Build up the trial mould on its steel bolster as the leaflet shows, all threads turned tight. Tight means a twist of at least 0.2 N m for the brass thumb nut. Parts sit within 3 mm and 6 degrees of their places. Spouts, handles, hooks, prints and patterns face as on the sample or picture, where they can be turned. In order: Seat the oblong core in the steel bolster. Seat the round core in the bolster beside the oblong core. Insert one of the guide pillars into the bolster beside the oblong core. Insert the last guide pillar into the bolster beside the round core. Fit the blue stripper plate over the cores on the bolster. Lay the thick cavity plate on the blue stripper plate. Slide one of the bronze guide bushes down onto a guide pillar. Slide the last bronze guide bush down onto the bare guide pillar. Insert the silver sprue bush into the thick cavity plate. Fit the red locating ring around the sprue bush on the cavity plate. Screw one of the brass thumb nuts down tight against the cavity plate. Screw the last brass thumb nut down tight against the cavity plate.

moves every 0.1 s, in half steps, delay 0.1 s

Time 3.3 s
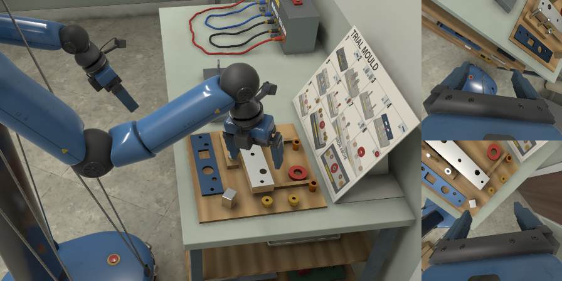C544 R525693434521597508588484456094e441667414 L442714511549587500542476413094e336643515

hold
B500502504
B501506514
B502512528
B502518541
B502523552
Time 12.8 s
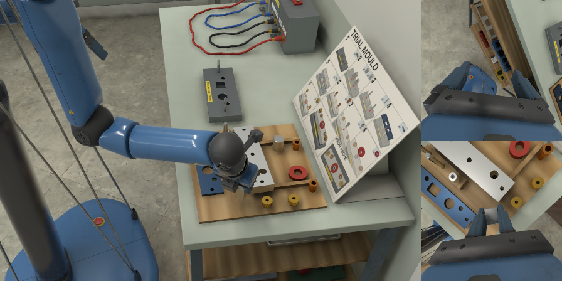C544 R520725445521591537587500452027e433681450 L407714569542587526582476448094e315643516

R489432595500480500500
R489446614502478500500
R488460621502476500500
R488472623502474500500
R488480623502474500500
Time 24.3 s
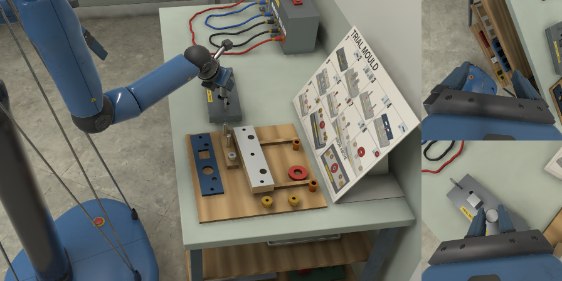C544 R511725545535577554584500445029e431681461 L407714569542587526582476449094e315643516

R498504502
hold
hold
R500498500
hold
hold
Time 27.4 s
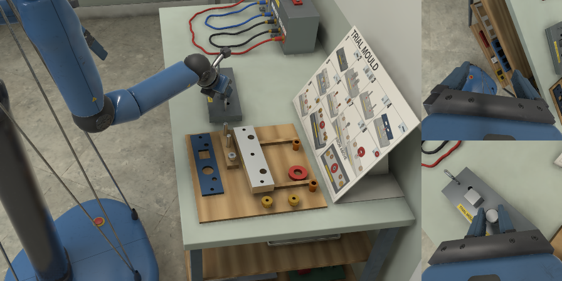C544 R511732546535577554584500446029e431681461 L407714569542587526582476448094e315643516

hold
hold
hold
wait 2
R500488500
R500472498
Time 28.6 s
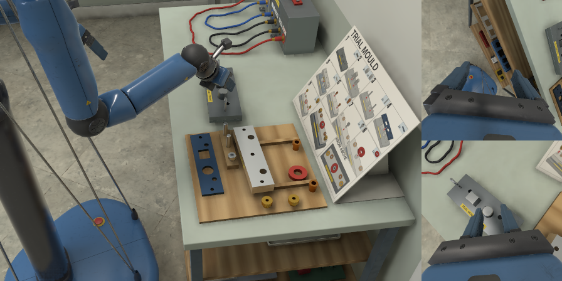C544 R511719537538577552581500441040e427681457 L407714569542587526582476448094e315643516

R508488374500530500500
R508500372500532500500
R508508376498532500500
R508514392498530500500
R508518414500524500500
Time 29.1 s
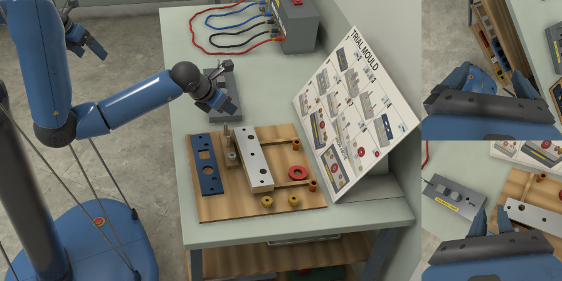C544 R514716500551577539560500420026e408680448 L407714569542587526582476448094e315643516

R504520446500516500500
R501518472498508500500
R501512488498504500500
hold
R500502498
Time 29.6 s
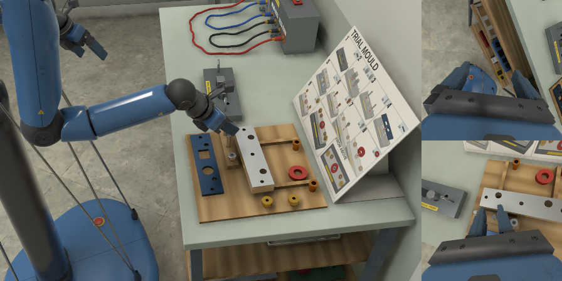C544 R514720490555577533552500414026e405679449 L407714569542587526582476448094e315643516

hold
R500500500
hold
hold
R500512500
R498524500
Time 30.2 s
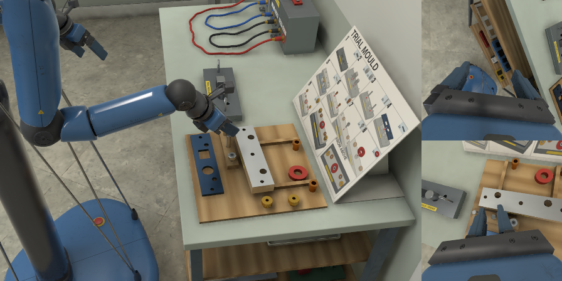C544 R514721490555577533551500414026e405679449 L407714569542587526582476448094e315643516

R498530500
R500526500
R500516500
hold
hold
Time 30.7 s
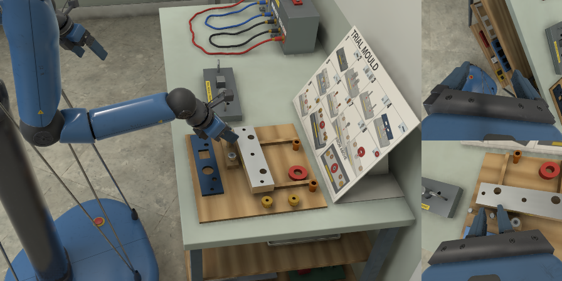C544 R514727490555577533552500414026e405679448 L407714569542587526582476448094e315643516

R500500500500500500474
hold
hold
hold
hold
hold
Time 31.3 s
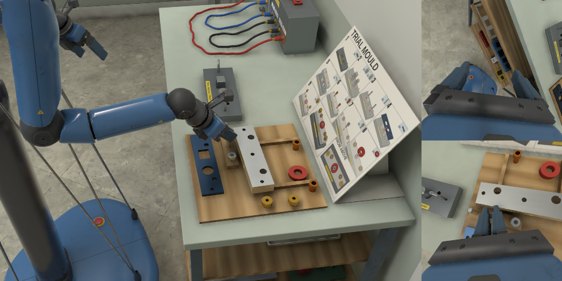C544 R514727490555577533552500414010e405679449 L407714569542587526582476448094e315643516

hold
hold
R500486500
R500470500
R500448504
R498428514500496500500
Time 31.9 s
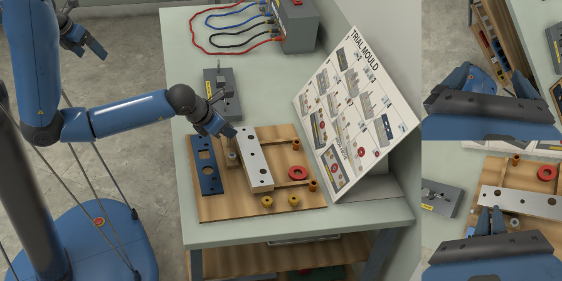C544 R514723490555577533551500414010e405679448 L407714569542587526582476448094e315643516

R499418542500486500500
R498416570500476500500
R497430596500470500500
R497450614500466500500
R496468622502464500500
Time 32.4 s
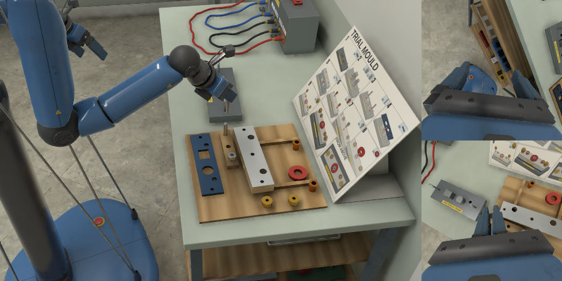C544 R513702507548577542567499425010e414681450 L407714569542587526582476448094e315643516

R496482624502464500500
R496496626500466500500
R496506626500468500500
R494518624502470502500
R494530620502472500500
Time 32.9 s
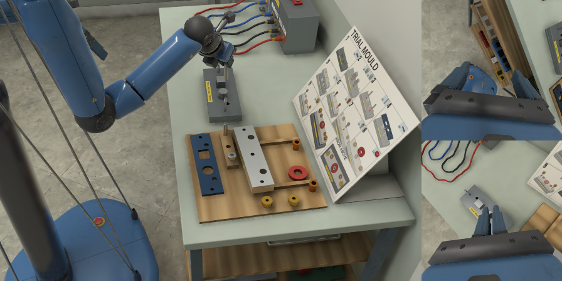C544 R512700542532577555587500450010e432680461 L407714569542587526582476448094e315643516

R497546616502474500500
R498558606500478500500
R497568580500484500500
R498570552502488500500
R499556524
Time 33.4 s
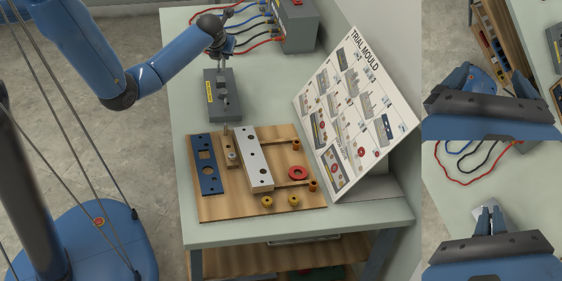C544 R511715569520577561595500469010e444676475 L407714569542587526582476449094e315643516

R500534504
R500518498
R500510498
hold
hold
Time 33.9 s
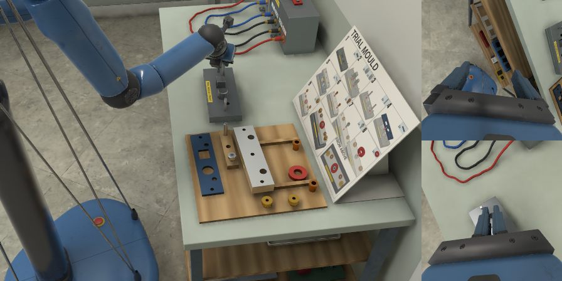C544 R511722571519577562595500470010e445675477 L407714569542587526582476448094e315643516

hold
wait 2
R500502498
R498504498
R498506498
R500508500
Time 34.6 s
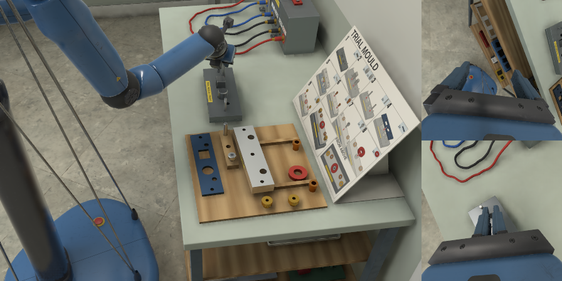C544 R511722570519577561595500470010e445676477 L407714569542587526582476448094e315643516

R500508500
R500508500
R500512500
R500516500
R500518500
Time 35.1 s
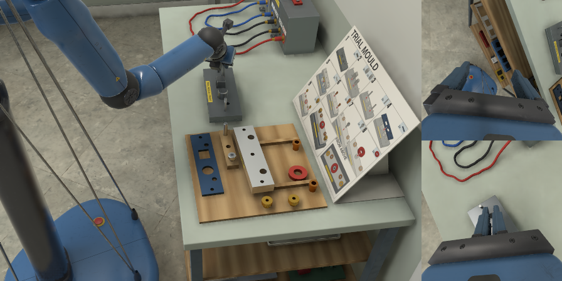C544 R511723570519576562595500470010e445675477 L407714569542587526582476448094e315643516

R500520500
R500500500
hold
hold
hold
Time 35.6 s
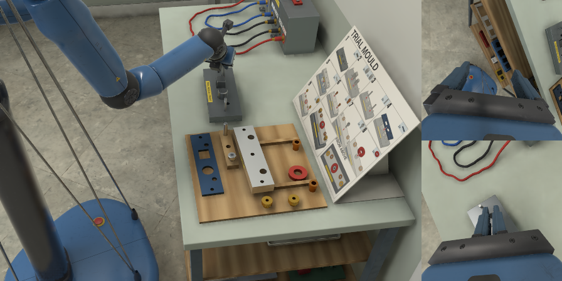C544 R511724571519577561595500470010e445676477 L407714569542587526582476448094e315643516

hold
hold
R500500500500500500512
hold
hold
hold
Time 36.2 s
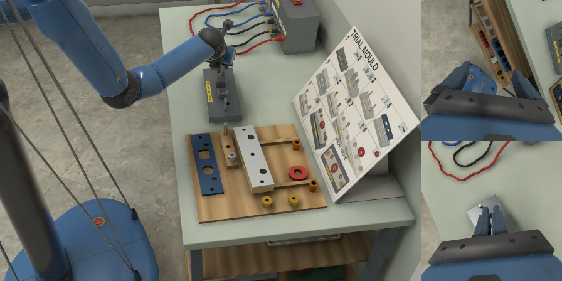C544 R511724571519577561595500470010e445675477 L407714569542587526582476448094e315643516

hold
hold
R500494500498500500500
R500484500496500502500
R498480500483500504500
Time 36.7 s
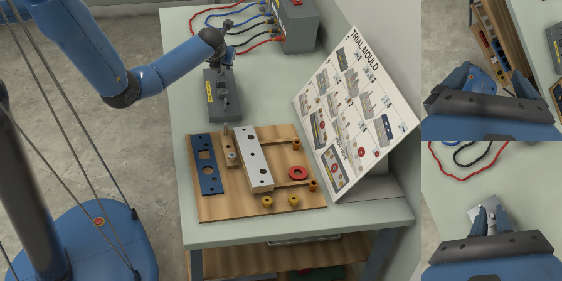C544 R511724570519577561595500470022e445675477 L407714569542587526582476448094e315643516

R498484498465500510500
R500488496452500515478
R501492494448500516500
R499496494448500518500
R499500494448500518500
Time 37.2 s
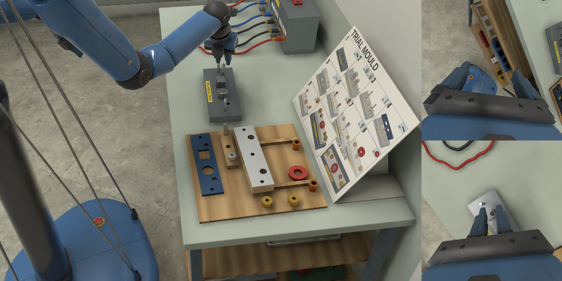C544 R511720570510594533595500470017e453668489 L407714569542587526582476448094e315643516

R497502494456500513500
R496506496473500507500
R496510498487500505500
R498514496
R500516496
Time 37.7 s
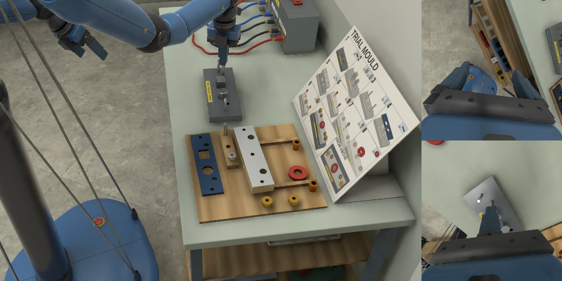C544 R510721568500600500595500470000e462654505 L407714569542587526582476448094e315643516

R498516498500500500500
R498524496
R498530496
R498536496498500502500
R498540496
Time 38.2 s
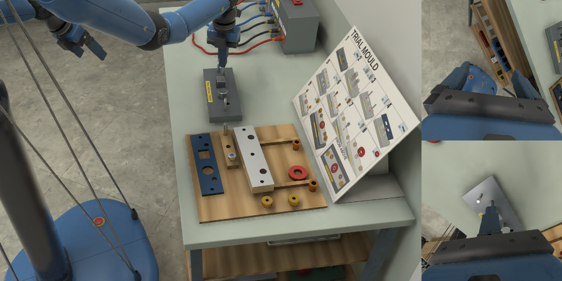C544 R510723568500600500595500470000e463653506 L406714569542587526582476448094e315642516

R497542494
R495542491498500504500
R495540491
hold
R497534492498500502500
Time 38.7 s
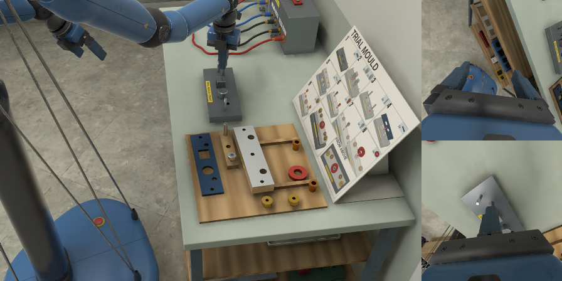C544 R510725568500600500595500470000e463652507 L406714569542587526582476448094e315643516

R499524494
R498516496500500502500
R500508498
R500504498500500500500
hold
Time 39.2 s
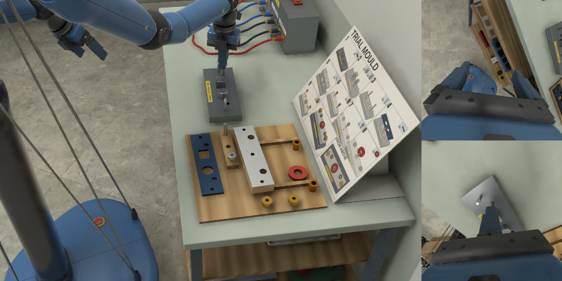C544 R510725568499600500595501470000e463653506 L407714569542587526582476448094e315643516

hold
R502494496502500498500
R503486490506500497500
R503482474513500493500
R501482454519500490500
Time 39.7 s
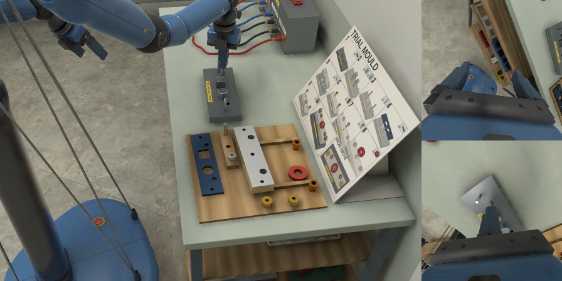C544 R511723567502600503595499470000e460659500 L407714569542587526582476448094e315643516

R502484432528502487500
R502486414532504485526
R501488400532504485500
R502490392530506485500
R503494388528508487500
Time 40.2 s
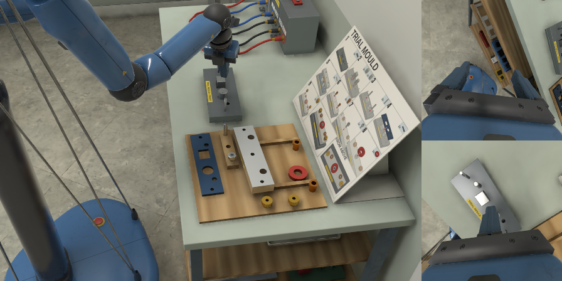C544 R511719548513596526594496467000e447675477 L407714569542587526582476448094e315643516

R503496386528508487500
R503498386525510489500
R501500385523512493500
R499504399516512498500
R499508417512512501500
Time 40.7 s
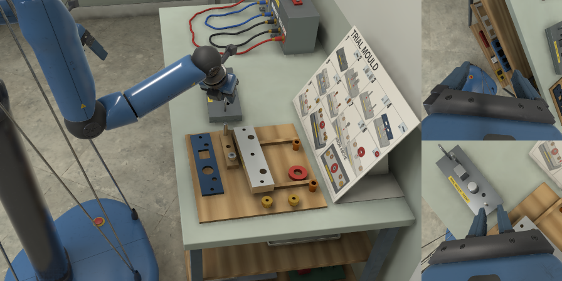C544 R512718517526585547591496458026e426681455 L407714569542587526582476448094e315643516

R502512444506510503500
R501514470502506502500
R501510488
R500504496
R500502498
